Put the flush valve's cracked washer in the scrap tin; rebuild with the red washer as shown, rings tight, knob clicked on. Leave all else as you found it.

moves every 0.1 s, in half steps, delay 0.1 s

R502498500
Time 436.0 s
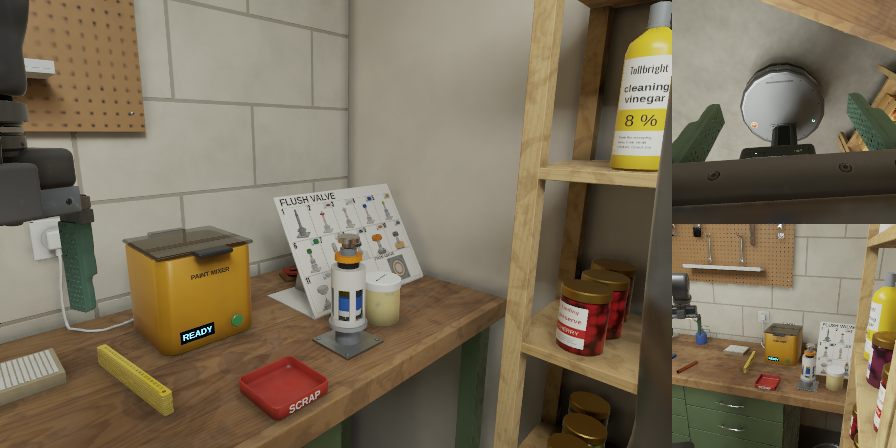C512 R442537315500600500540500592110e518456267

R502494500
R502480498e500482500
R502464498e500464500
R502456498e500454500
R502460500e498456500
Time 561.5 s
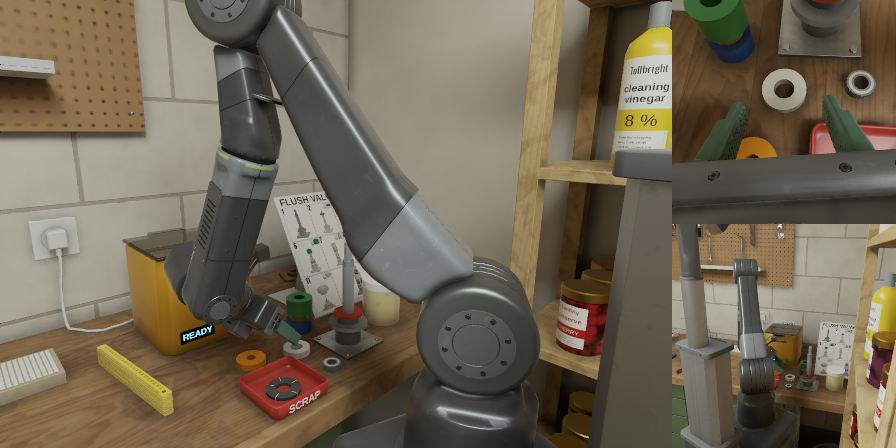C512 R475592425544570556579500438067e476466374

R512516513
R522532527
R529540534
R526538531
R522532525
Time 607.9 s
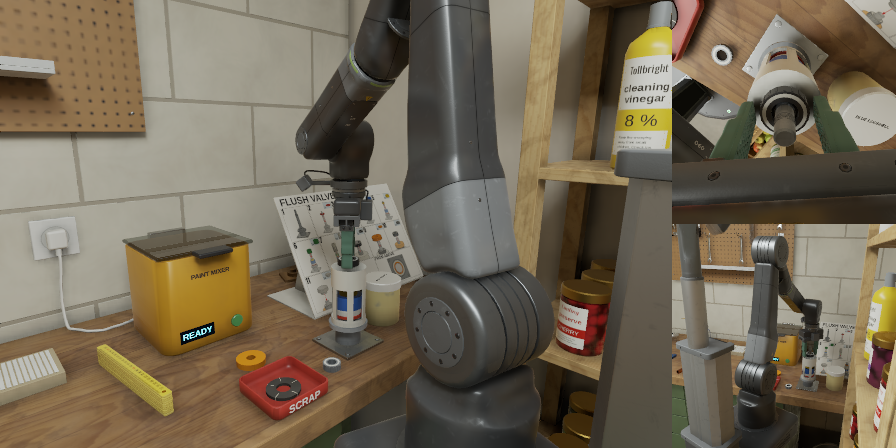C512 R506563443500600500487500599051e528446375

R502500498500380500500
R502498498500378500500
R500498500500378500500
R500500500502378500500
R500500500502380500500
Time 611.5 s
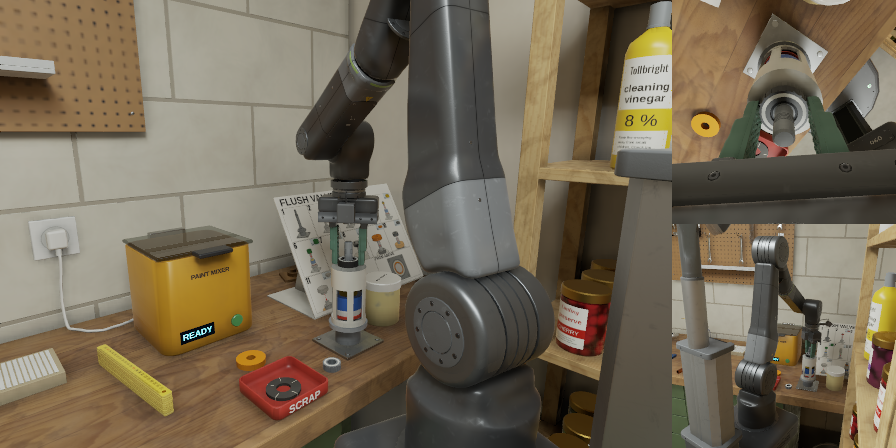C512 R506563443500600500592500462040e528446375

R500500498500622500500
R500500498500622498500
R500500498500622498500
R500500498500622500500
R500500498500622500500
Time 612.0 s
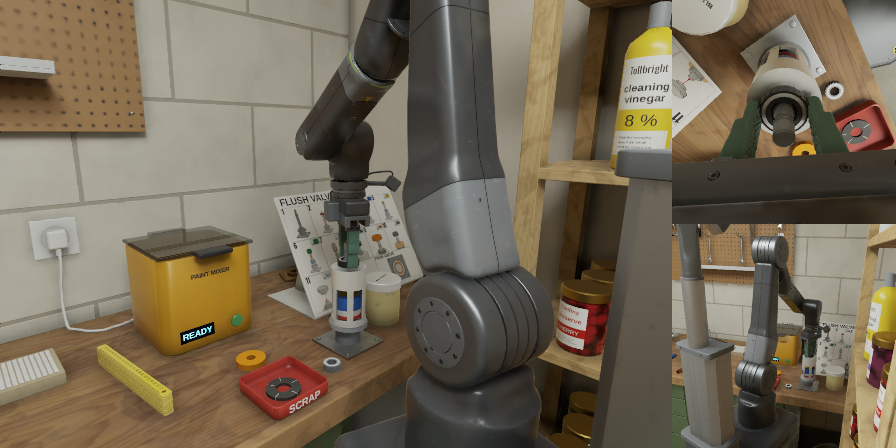C512 R506563443500600500505500400040e528446375

R500500498500620500500
R500500498500620500500
R500500498500590500500
R500500498500542500500
hold
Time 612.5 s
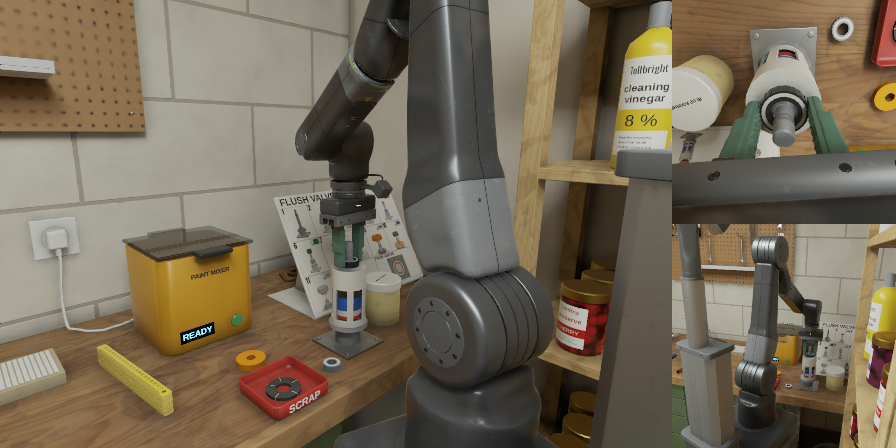C512 R506563443500600500429500429040e528446375

R500500498500502500500
hold
R500500498500500500511
hold
hold
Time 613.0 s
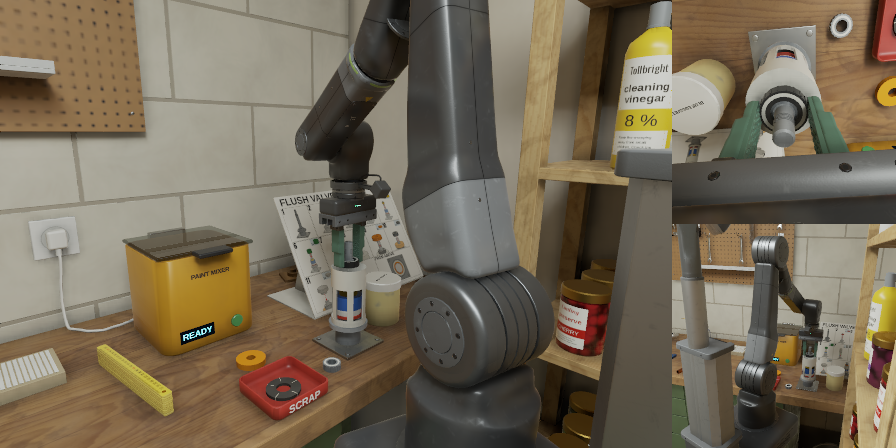C512 R506563443500600500428500431042e528446375

hold
R500498500
R500498500500468500500
R502500500500420500500
R502500500500390500500
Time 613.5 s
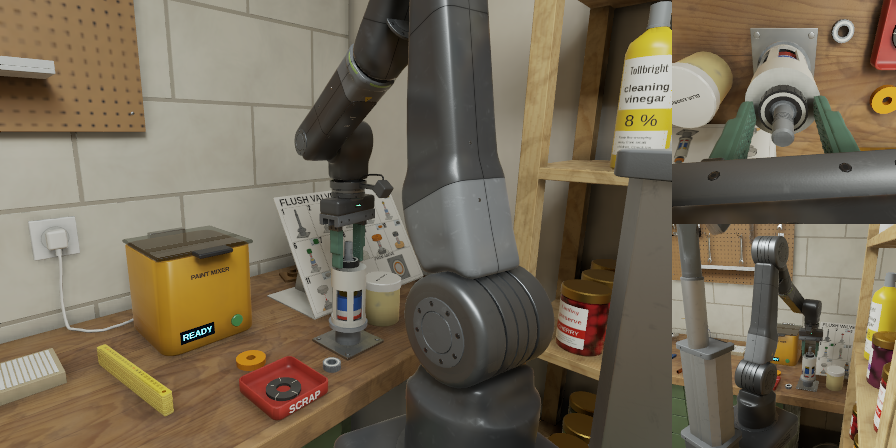C512 R506563443500600500441500419051e528446375

R500500500500380500500
R500498498500378500500
R500498498498380500500
R502500498498380500500
R502500500500378500500
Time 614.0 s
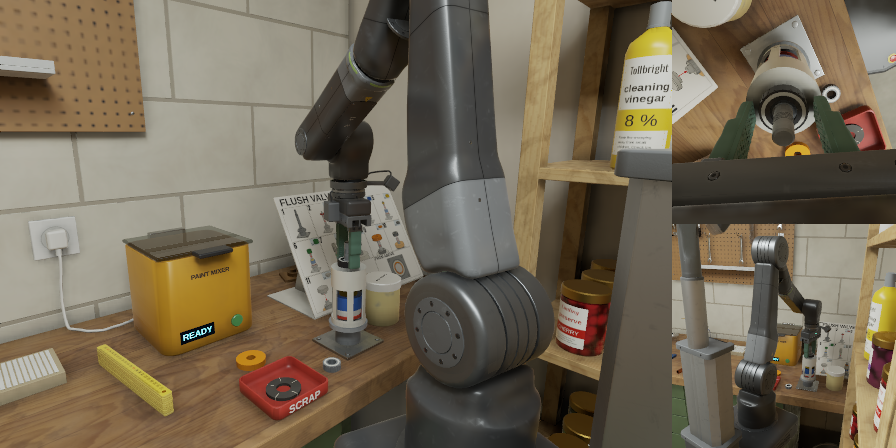C512 R506563443500600500555500416051e528446375

R500500500500378500500
R500498498500378500500
R500500498500378500500
R502500498500380500500
R500500500500380500500
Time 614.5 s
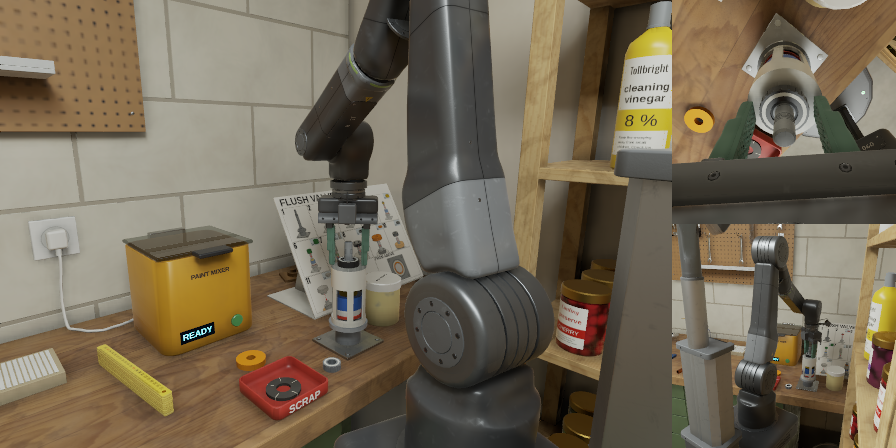C512 R506564443500600500599500513051e528446375

R500498500500378500500
R500498500500378500500
R502500498500380500500
R502500498500380500500
R500500500500378500500
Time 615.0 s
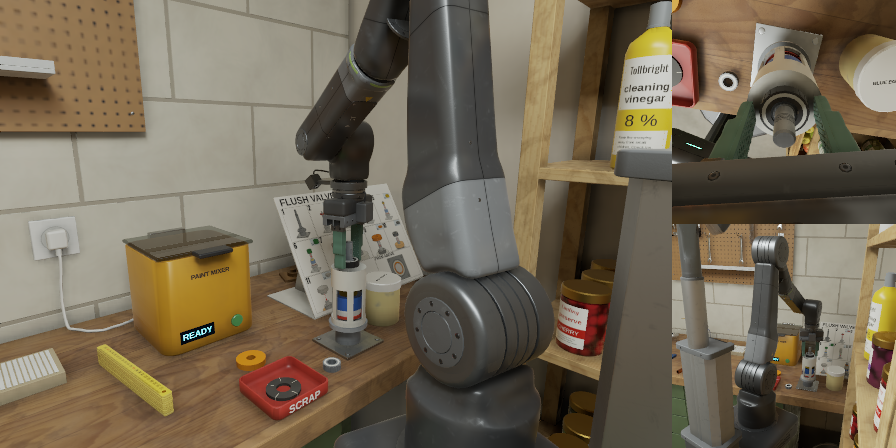C512 R506564443500600500532500595051e528446375

R500498500500378500500
R500498498500378500500
R502498498500378500500
R502500500500380500500
R500500500500380500500
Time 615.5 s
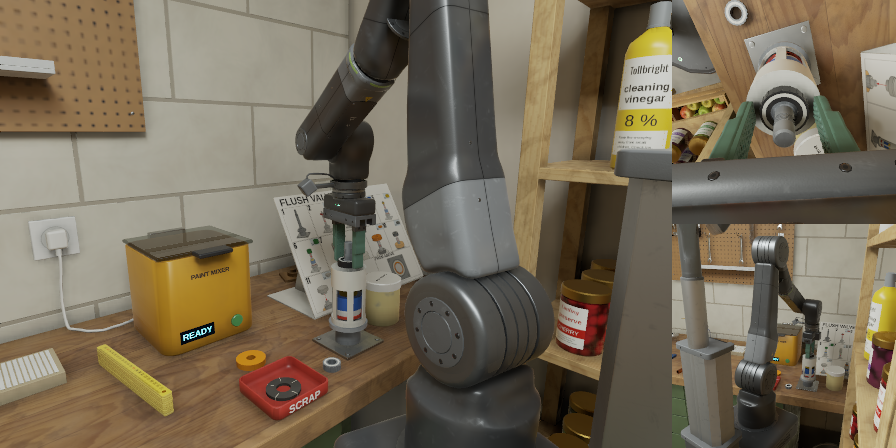C512 R506563443500600500436500577051e528446375

R500500498500378500500
R500500498500378500500
R502500500500380502500
R500498500500410502500
R500498498500458500500
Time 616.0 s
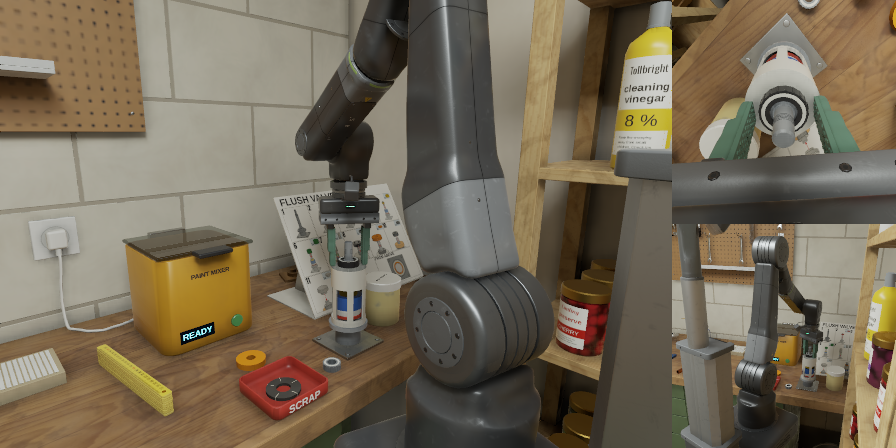C512 R506563443500600500404500473051e528446375

hold
hold
R502500500500500500480
hold
hold
hold
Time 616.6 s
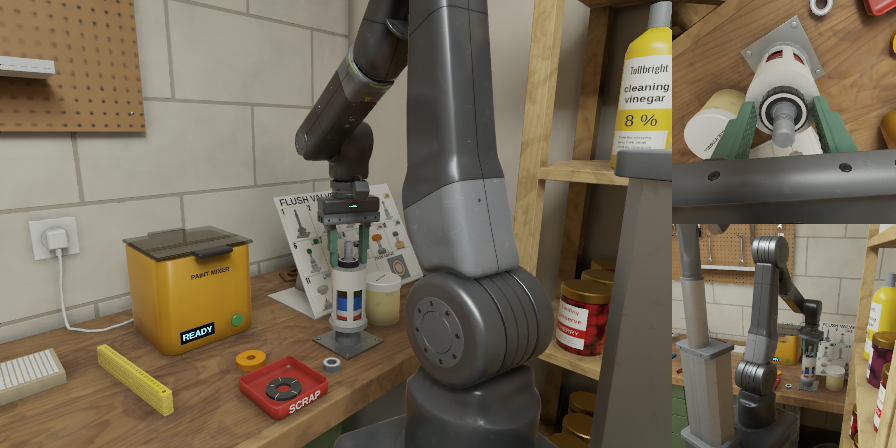C512 R506564443500600500405500469041e528446375

hold
R500498500502532500500
R500500500502580500500
R500500500500612500500
R500500500500620500500
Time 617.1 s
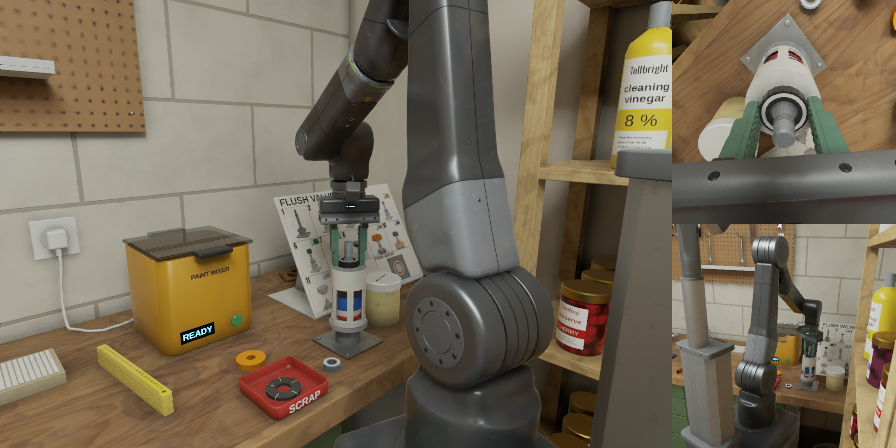C512 R506564443500600500400500495041e528446375

R500500500500620500500
R500498498500622500500
R500498498500622500500
R500498498500622500500
R500498498500620500500
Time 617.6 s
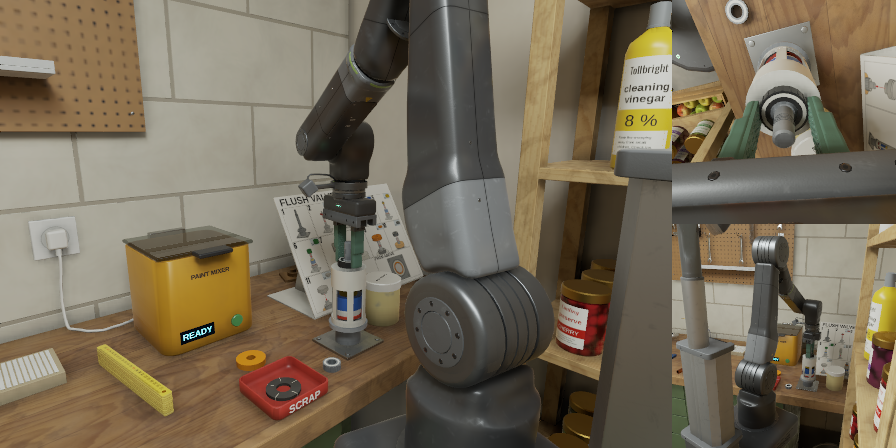C512 R506564443500600500452500588041e528446375

R500498498500620498500
R500498498500622498500
R500498498500622500500
R500498498500622500500
R500498498500622500500
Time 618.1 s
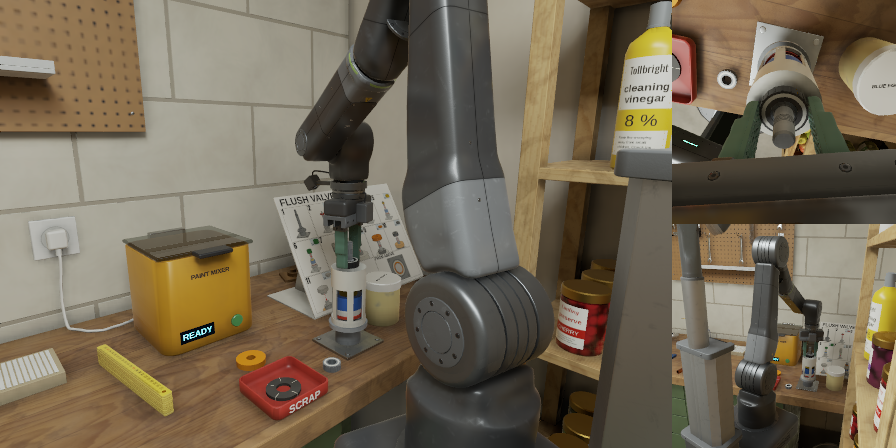C512 R506564443500600500558500581041e528446375

R500498498500622500500
R500498498500622500500
R500498498500620500500
R500498498500620500500
R500498498500622500500
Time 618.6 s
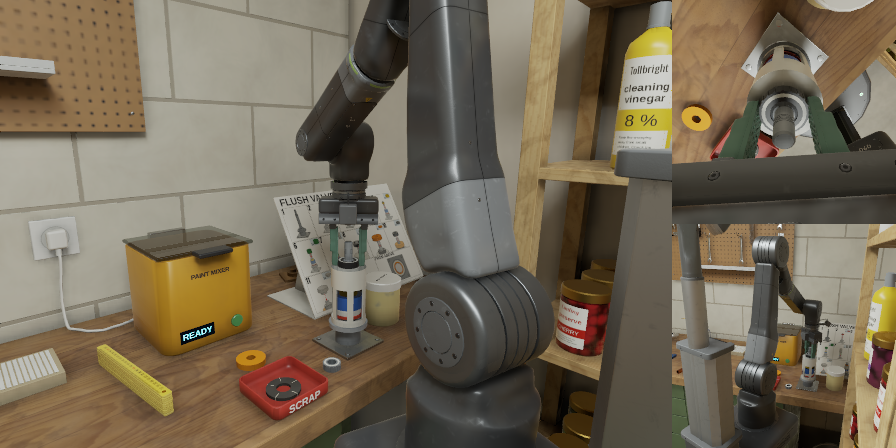C512 R506564443500600500596500473041e528446375

R500498498500622500500
R500498498500622500500
R500498498500622500500
R500498498500622500500
R500498498500620500500
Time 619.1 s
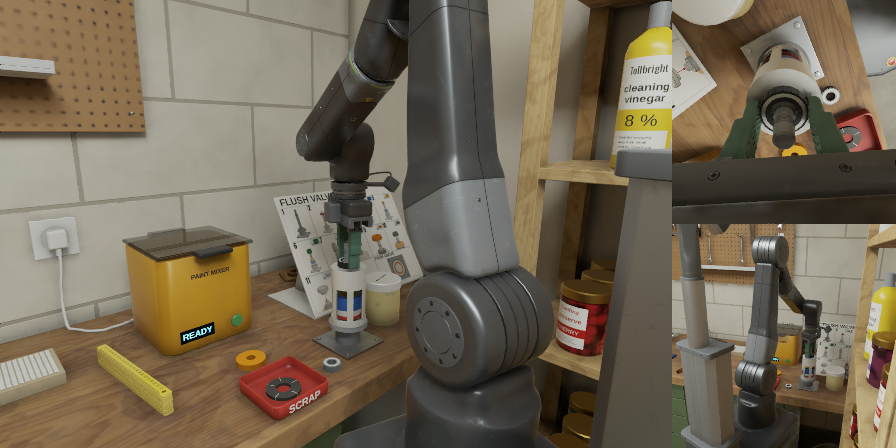C512 R506564443500600500516500401041e528446375

R500498498500620500500
R500498498500622500500
R500498498500592500500
R500498498500542500500
hold
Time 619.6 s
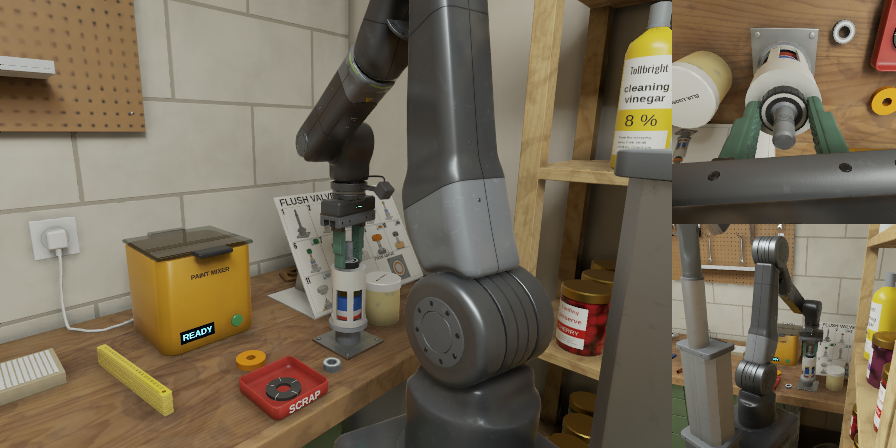C512 R506564443500600500431500427041e528446375

hold
R500498498500500500510
hold
hold
hold
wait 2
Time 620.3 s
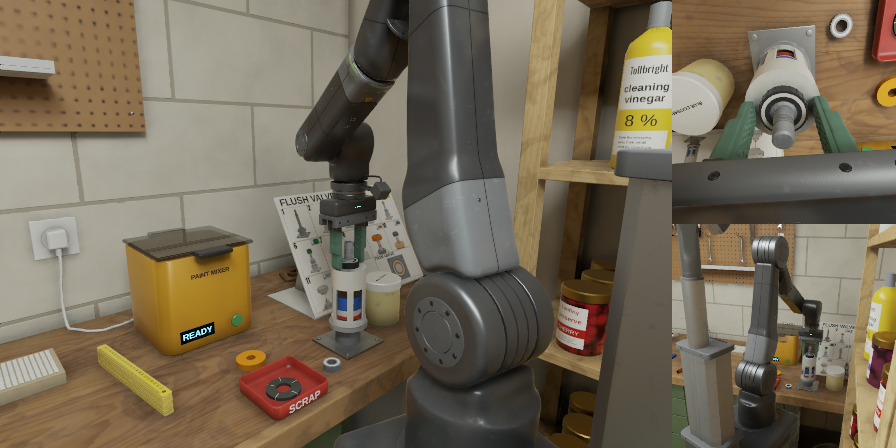C512 R506564443500600500428500430051e528446375

R502500500500490500500
R502500500500450500500
R500500500500412500500
R500500500500394500500
R500500500500390500500
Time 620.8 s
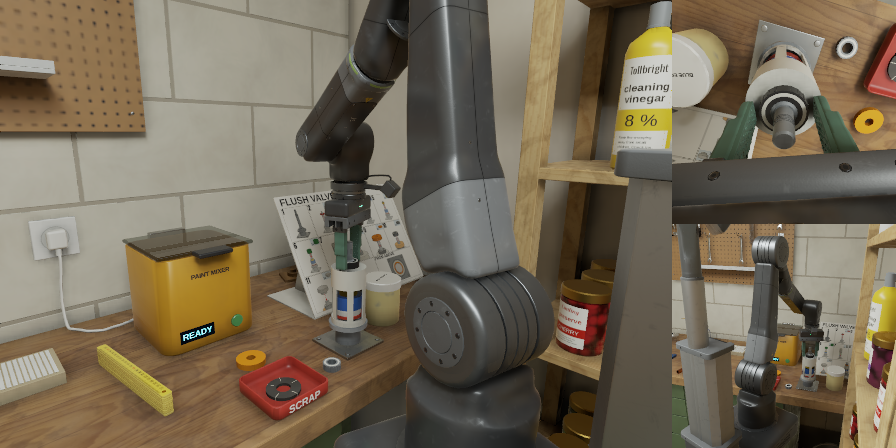C512 R506564443500600500465500406051e528446375

R502500498500390500500
R502498498500390500500
R500498500500390500500
R500500500500390500500
R500500498500390500500
